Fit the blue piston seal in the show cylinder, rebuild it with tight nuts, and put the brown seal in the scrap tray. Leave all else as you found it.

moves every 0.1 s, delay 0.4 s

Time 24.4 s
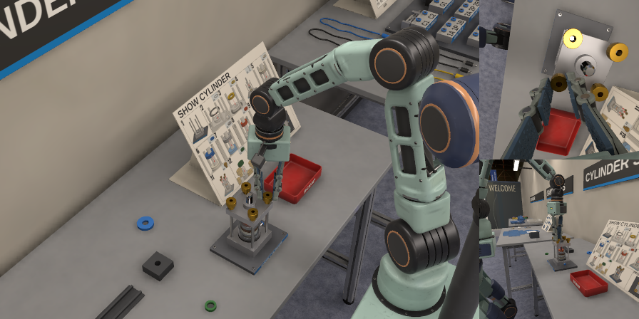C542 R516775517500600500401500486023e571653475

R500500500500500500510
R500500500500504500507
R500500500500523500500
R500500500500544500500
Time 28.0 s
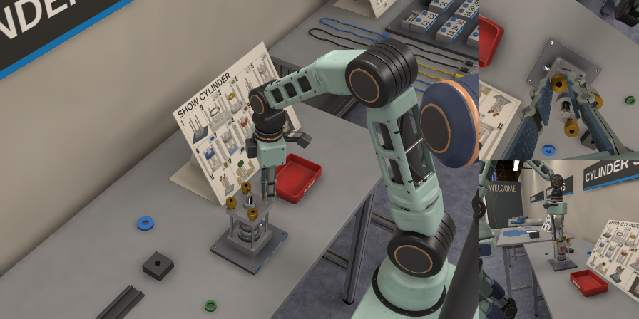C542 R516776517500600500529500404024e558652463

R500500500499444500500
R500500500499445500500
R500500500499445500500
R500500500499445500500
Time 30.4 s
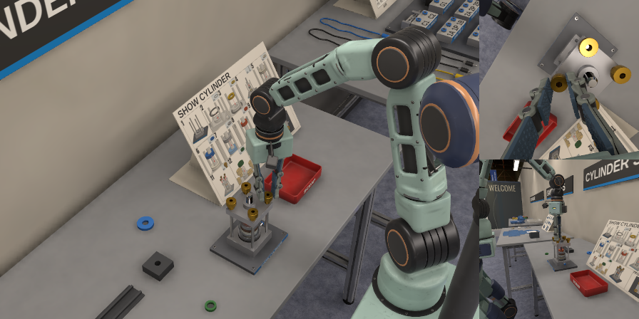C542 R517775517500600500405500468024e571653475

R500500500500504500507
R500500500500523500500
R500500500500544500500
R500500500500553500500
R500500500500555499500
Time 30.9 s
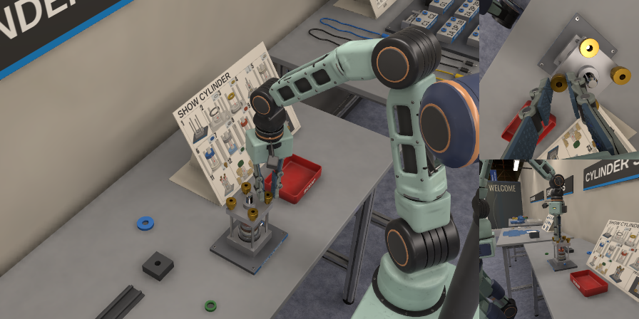C542 R516775517500600500405500468027e571653475

R500500500500554499500
R499500500501555500500
R500500500501555500500
R500500500500555499500
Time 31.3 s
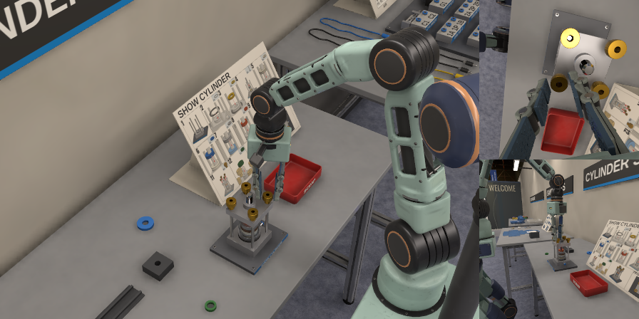C542 R517775517500600500405500532031e569652473

R500500501500555499500
R500500500500555500500
R500500500500555500500
R500500500500555500500
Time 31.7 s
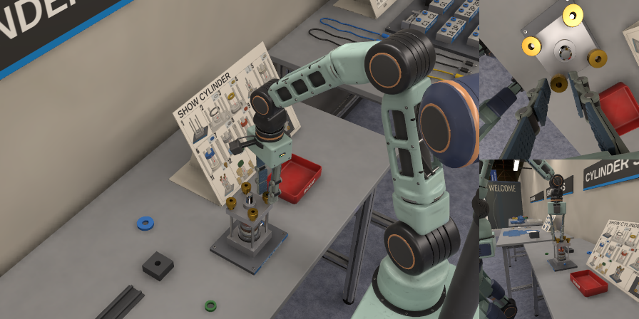C542 R516775517499600500459499591031e567652471

R500500500501554499500
R500500500501554499500
R500500500500554500500
R500500500500556500500
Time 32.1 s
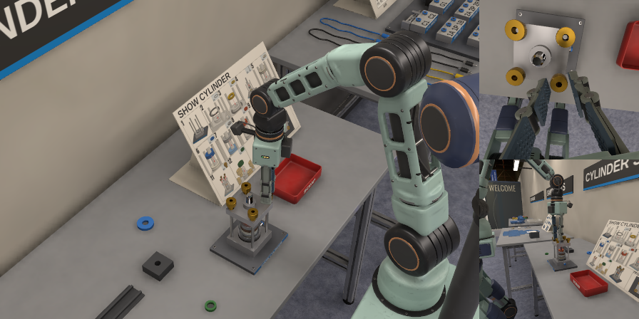C542 R516775517500600500541500591031e564652469

R500500500501555500500
R500500500501554500500
R500500500500554500500e498500498
R500500500500555500500
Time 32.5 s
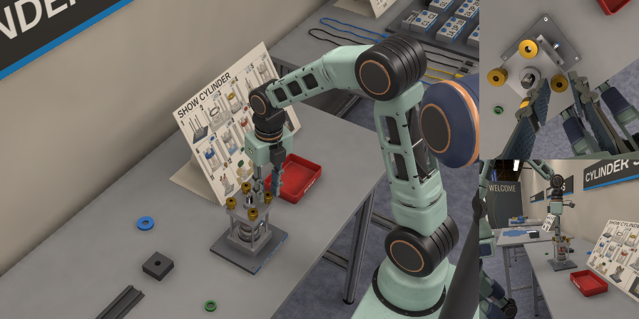C542 R516775517500600500591500542031e563652467

R500500500501555500500
R500500499501554500500
R500500500500555500500
R500500500500551500500
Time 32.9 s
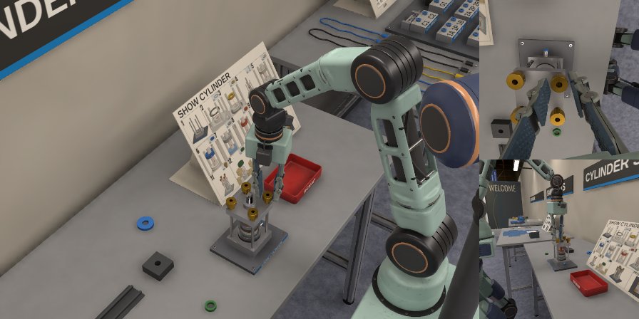C542 R516775517500600500587500451031e561652465

R500500500501532499500
R500500499500512499485
R500500500500501500500
R500500500500495500500
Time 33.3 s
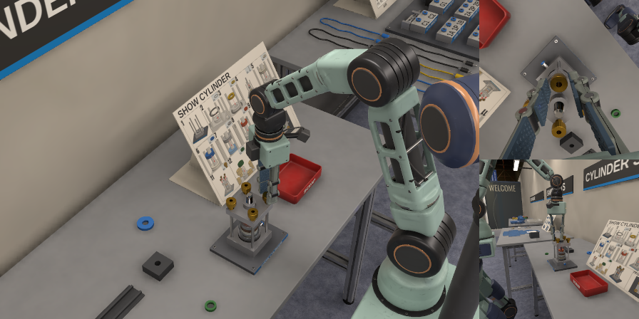C542 R516775517500600500533500406031e559652464

R500500500500476500500
R500500500499456500500
R500499500499447500500
R500499500499445500490
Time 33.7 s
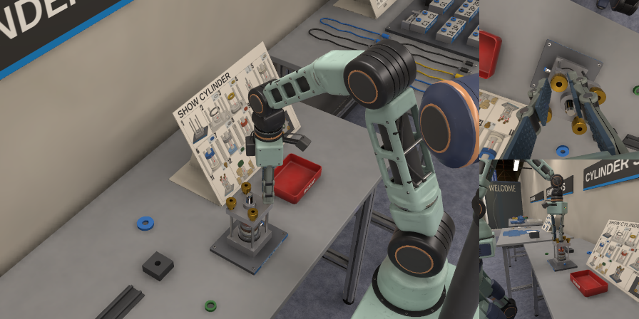C542 R516775517500600500505500400024e558653463

R500499500499445500500
R500499500499444500500
R500499500499445500500
R500499500499446500500
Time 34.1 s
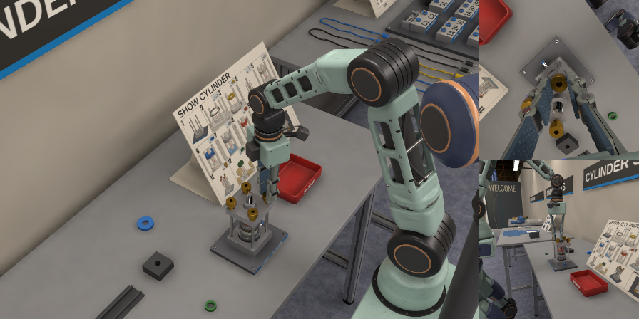C542 R516775517500600500565500424023e560652464

R500499501499445500500
R500498501499445500500
R500498500500445500500
R500498500500444501500
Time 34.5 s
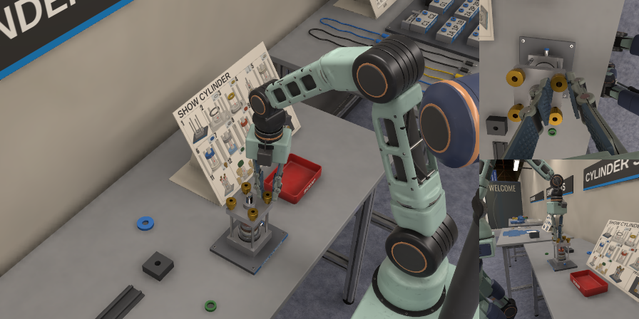C542 R516775517500600500600500496023e562652466

R500498500499445501500
R500498500499446500500
R500498500500445500500
R500498500500445500500
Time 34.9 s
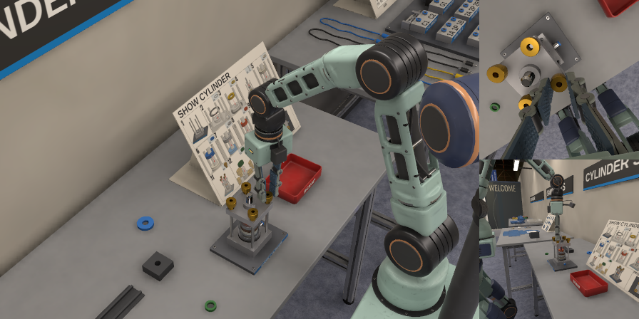C542 R516775517500600500577499564023e564652468

R500497500499444500500
R500497500499444501500
R500497500499446501500
R500497500500446500500
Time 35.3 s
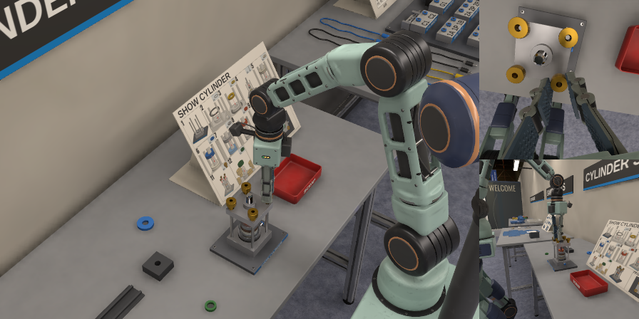C542 R516775517500600501495499600023e566652470

R500497500500445501500
R500496500500445501500
R500496500500446501500
R500496500500448501500
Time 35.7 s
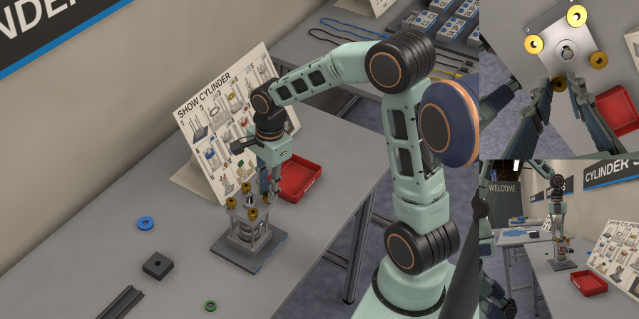C542 R516775517500600500422500563023e568652472

R501500500500468500500
R500501500500489500500
hold
hold
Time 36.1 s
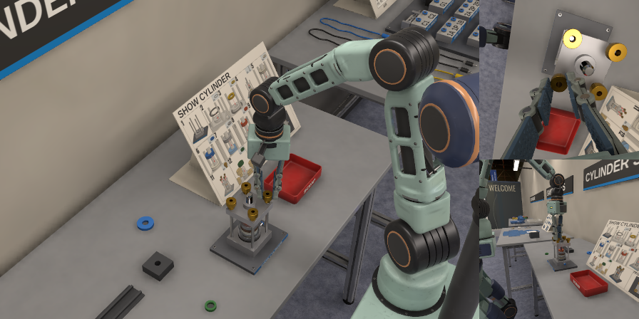C542 R516774517500600500401500486023e571652474

R500490499500500500500
R500480499500502500500
R497474497500513500500
R491474492500526500500
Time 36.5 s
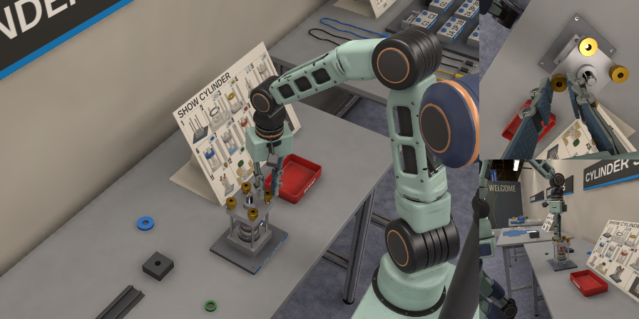C542 R516774517500600500405500467023e571652474

R480482481500535499500
R470494471500539499500
R464506467500543499500
R465515468499545500500
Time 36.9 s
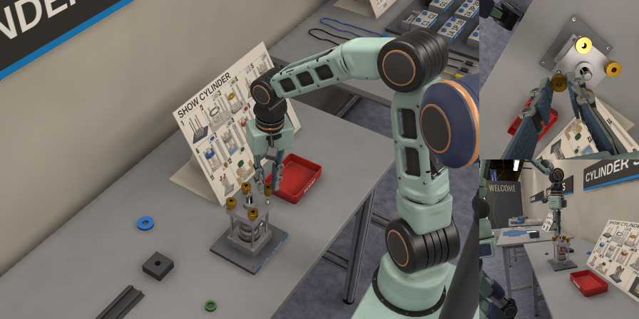C542 R515765516499600500402499480023e573650468

R468526471500547501500
R473534475500547501500
R477540478500548500500
R481542482501547500500
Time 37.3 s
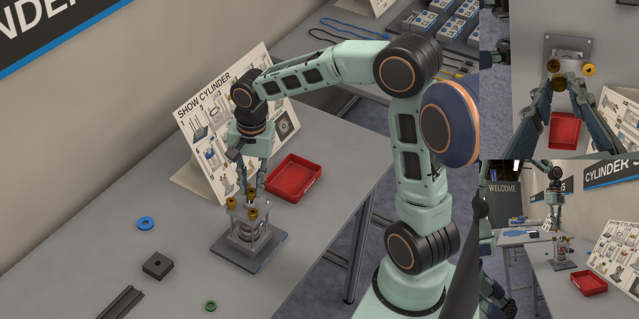C542 R505763506501600501405500531023e569651467

R483544483501547501500
R484545483501546501500
R486545485500543501500
R487543488501541501500
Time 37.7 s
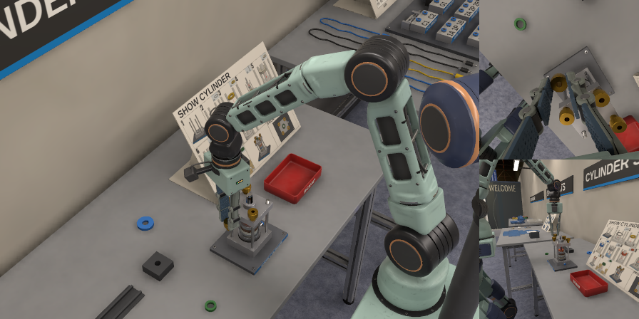C542 R492777495501600500449500586023e556655470

R491537491501537500500
R495531495501531500500
R498522498500518501500
R500514499500506501500
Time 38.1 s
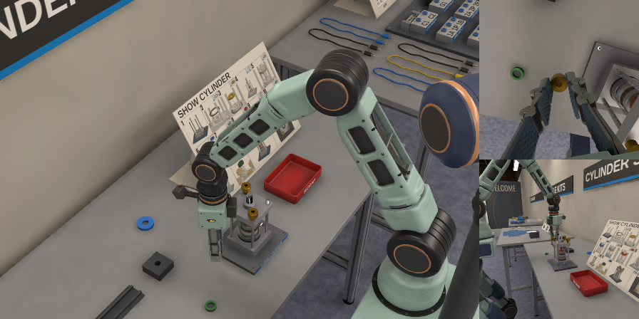C542 R485797488500600500515500599023e540663470

R501506500
R500503500500500500500
hold
hold
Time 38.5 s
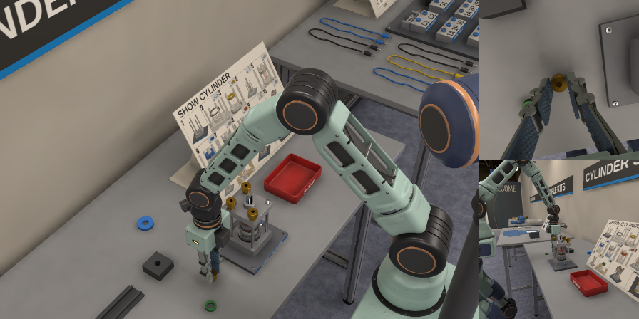C542 R482811485500600500556500583023e529670468

R500502500
R500501500500500500514
hold
hold
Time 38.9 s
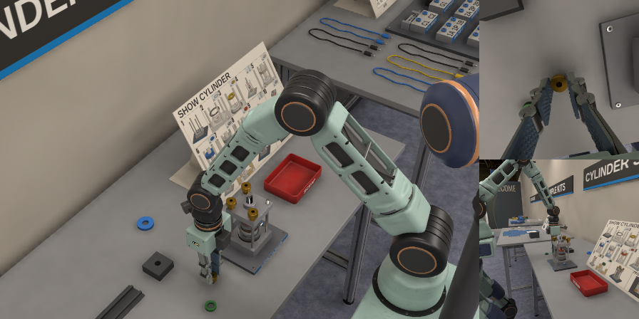C542 R482812485500600500557500582023e529671468

hold
R500497500
R500490500500501500500
R500482500500505500500
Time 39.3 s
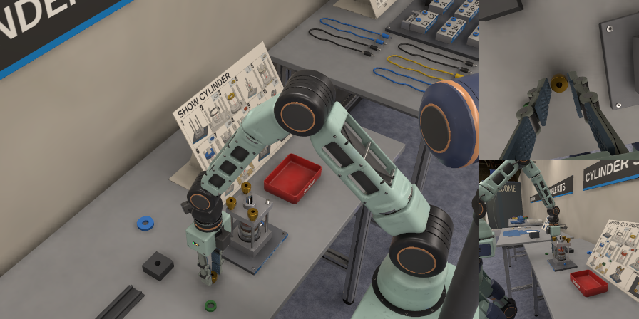C542 R482812485500600500557500582035e529671468

R501474503500520500500
R502470506500537500500
R504468509500546500500
R505467512500547499500
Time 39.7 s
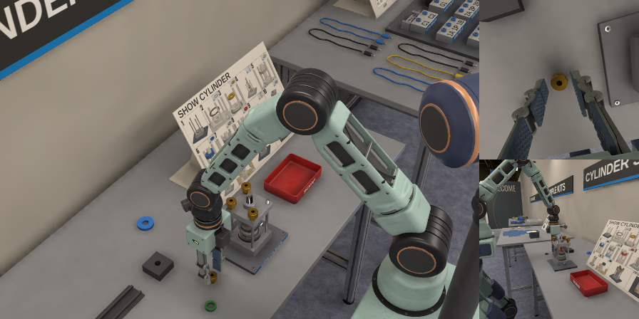C542 R482808485500600500560500580037e531669467

R505467514500547499500e514488490
R506467515501549500500
R507468516501549500500
R506469515500547499500
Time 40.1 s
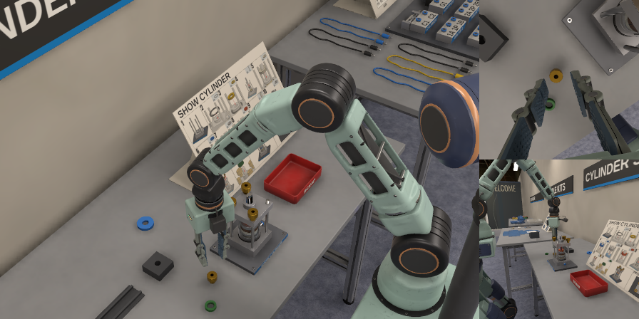C542 R483796488499600500592500538037e536664461

R506469515500548499500
R507469517501548500500
R508472521501549500500
R510478524500547499500
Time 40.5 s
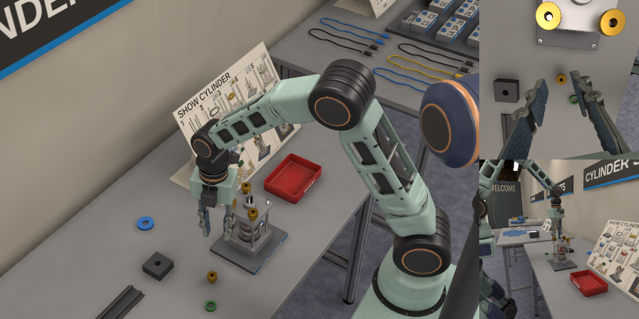C542 R486780495500600500591500458037e543658456

R511486528500547499500
R512494528501545500500
R509509520501537500500
R505522510501527500500
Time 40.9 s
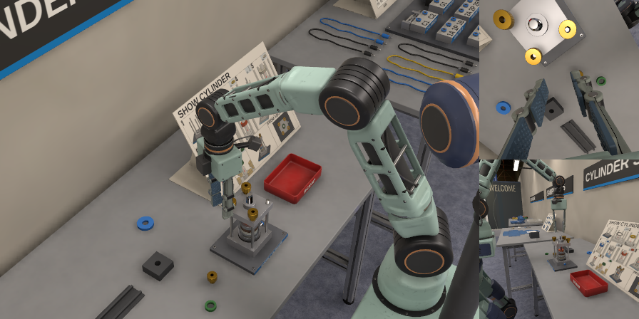C542 R490768504500600500539500408037e546656454

R502525503501514500500
R500520501
R500511500500500500500
hold
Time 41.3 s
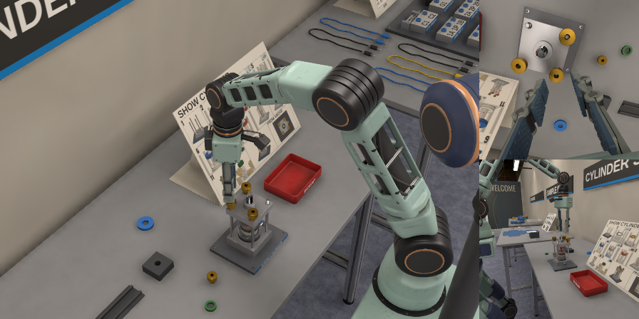C542 R494769513500600499488499401037e544657455

hold
hold
R500500501500500500479
R500500501500496500500
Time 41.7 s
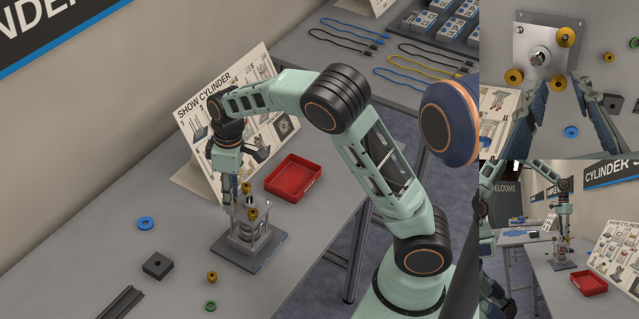C542 R494776513500600499480500402037e540660456

R501501501500476500500
R501501500500456500500
R500500500499447500500
R500500500499445499500
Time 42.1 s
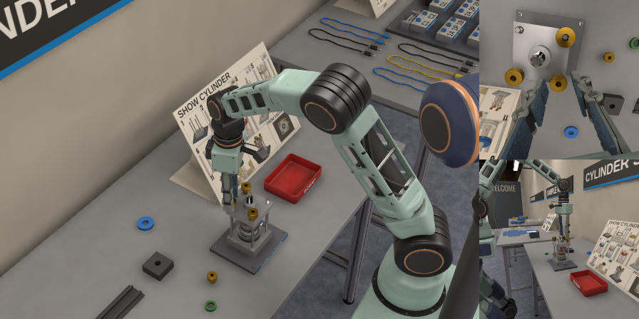C542 R494776513500600500481500402035e540660456

R500500500499445500500
R500500500499446500490
R500500500499445500500
R500500500499445500500
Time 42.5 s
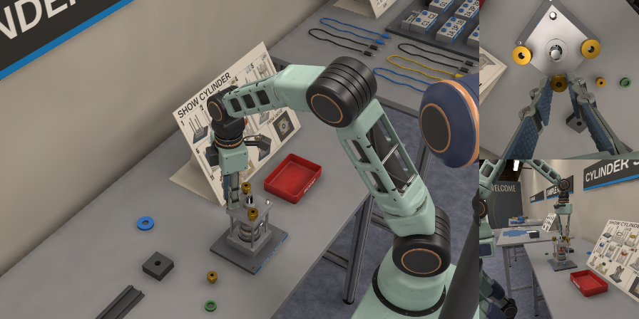C542 R494776513500600500544500410024e542659459

R500500500499445499500
R500500500499445499500
R500501500499446499500
R500501500499446499500
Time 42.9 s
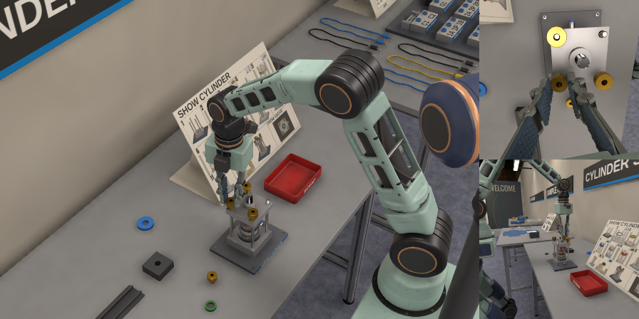C542 R494776513500600501596500472024e546658463

R500501500499445500500
R500501500499444500500
R500501500499446500500
R500501500499446500500
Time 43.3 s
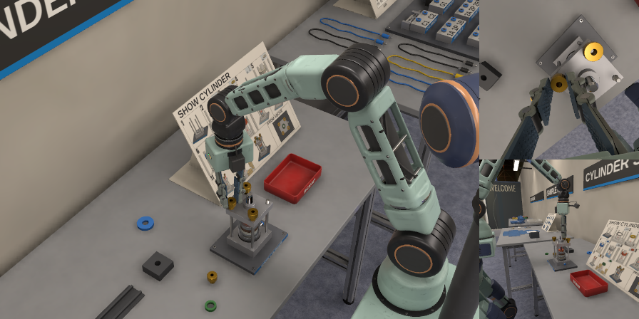C542 R494776513500600500580500560024e550657468

R500501500499445500500
R500500500499444500500
R500500499499445500500
R500500499499446500500
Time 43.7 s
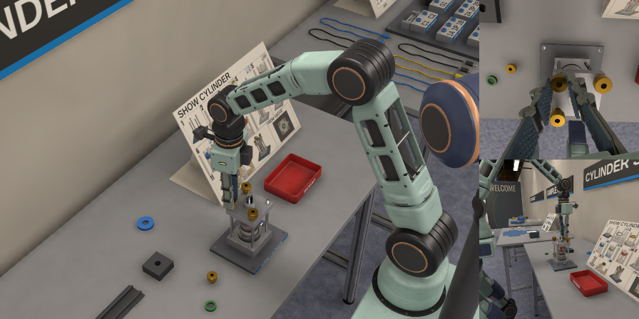C542 R494776513500600501520499598024e552657471

R500500499499445500500
R500500499498446500500
R500500499498445500500
R500500499499445500500
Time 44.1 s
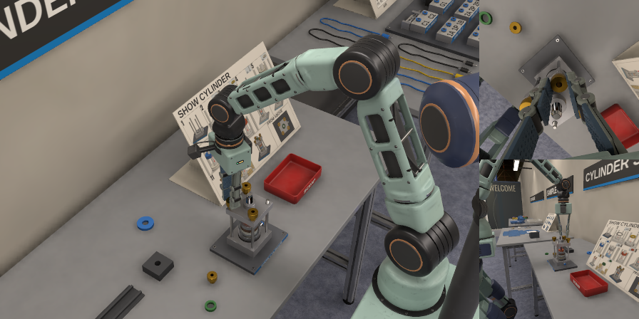C542 R494776513500600501440499580024e555657475

R500500499500445500500
R500500499499449500500
R500500499499467500500
hold
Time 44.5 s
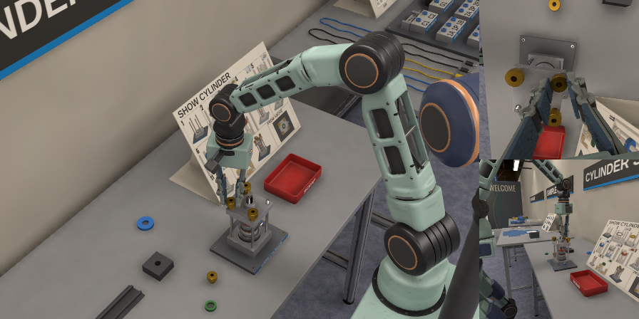C542 R494776513500600500400500510024e558658479

hold
R500500499500500500500
hold
R500500499500500500510
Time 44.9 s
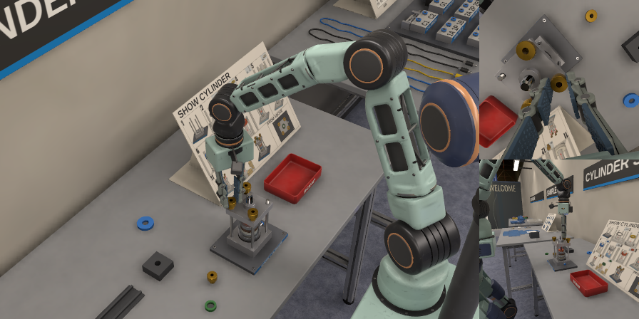C542 R494776513500600500412500452024e560659483

R500500499500501500507
R500500499500505500500
R500500501500524500500
R500500501500544500500
R500500501500553500500
R500500501501554499500
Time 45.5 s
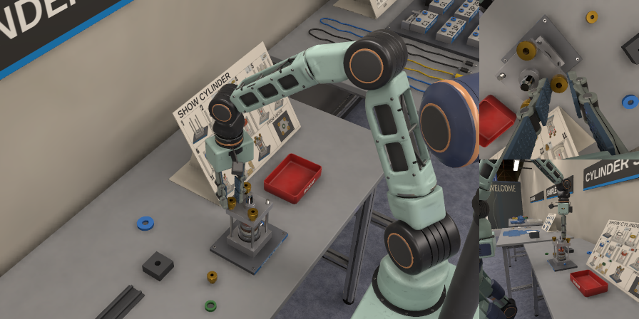C542 R494776513500600500412500453031e560659483

R500500501501554499500
R500500500500554500500
R500500499500555500500
R500500500501555499500
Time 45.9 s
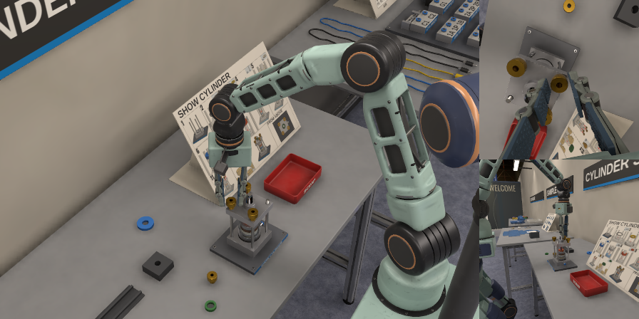C542 R494776513499600499400500506031e558658480

R500500500501554499500
R500500500500555500500
R500500500500555500500
R500500500501555500500
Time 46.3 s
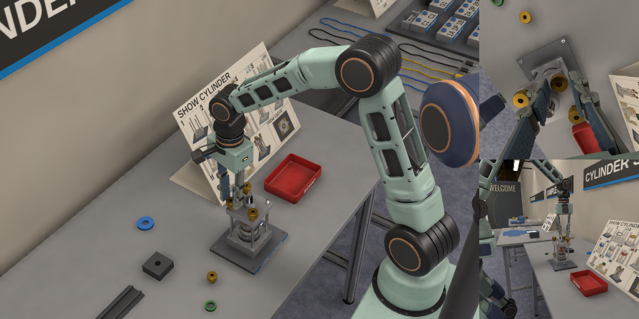C542 R494776513499600500437500578031e555657476

R500500500501555500500
R500500500500555500500
R500500500500555500500
R500500500500556499500
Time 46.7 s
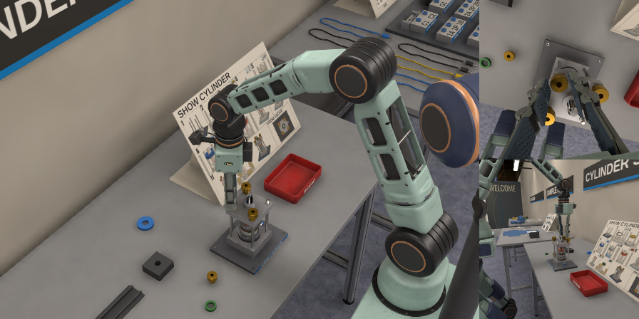C542 R494776513500600500524500597031e552657471

R500500500501554499500
R500500500501555500500
R500500500501555500500
R500500500501554500500
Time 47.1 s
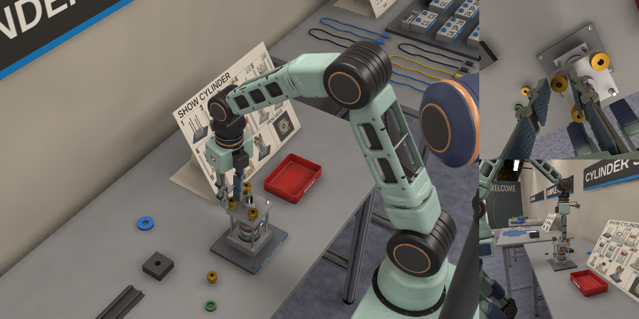C542 R494776513500600500588500547031e549657467

R500500500501555500500
R500500500501555500500
R500500500501555500500
R500500500501554500500
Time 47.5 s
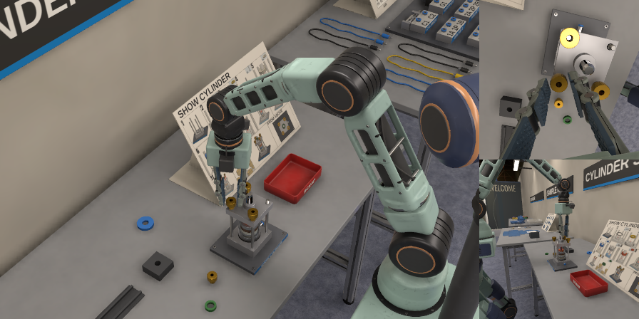C542 R494776513500600500597500477031e546658464

R500500500501555501500
R500500500501551501500
R500500500500532500500
R500500500500511500485
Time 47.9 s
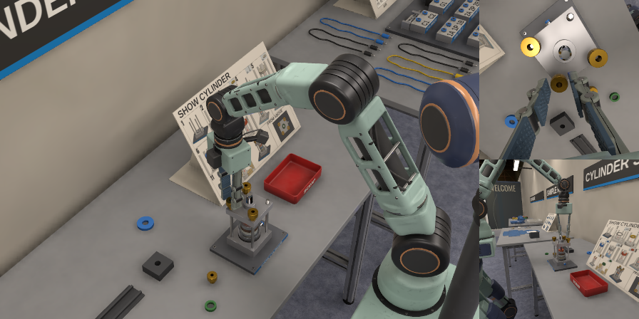C542 R494776513501600500548500412031e543659460

hold
R500500500500495500500
R500500500500476499500
R500500500499456499500
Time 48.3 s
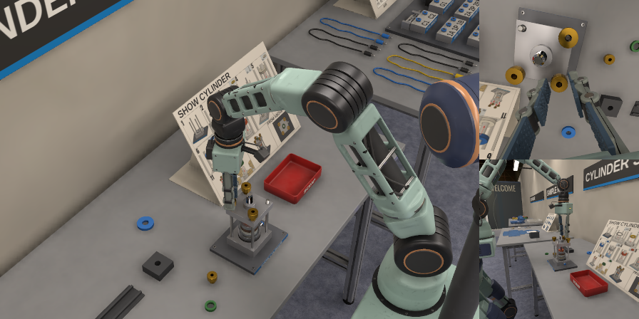C542 R494776513500600500480500402031e540660456

R500500500499447500500
R500500500499446500500
R500500500499445500500
R500500500499445500500
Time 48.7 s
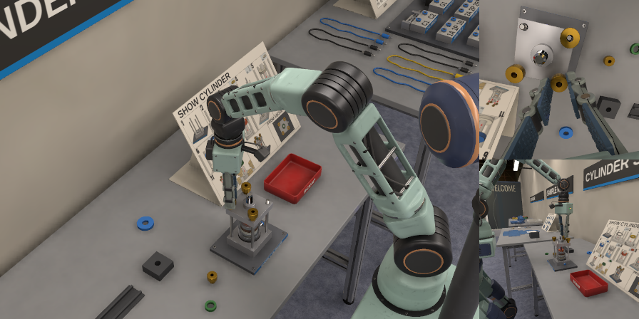C542 R494776513500600500495500400024e541659457

R500500500498446500500
R500500500498446499500
R500500500499444499500
R500500500500444500500
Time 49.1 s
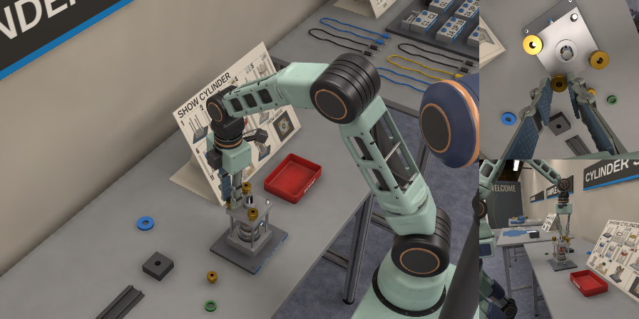C542 R494776513500600501570500428024e544658461

R500500500499445500500
R500500500499445500500
R500500500499445500500
R500500500499445500500
